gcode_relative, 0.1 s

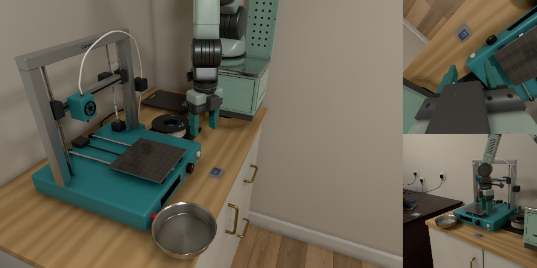R 355 29 142, 0 -1 -100, 88 -48 0, 61. Camera 1026 289 558, -79 -32 -52, -38 92 2

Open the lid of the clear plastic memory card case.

G91 G1 X4.5 Y11.7 Z-21.0 A-0.1 B0.2 C5.7 S61.0
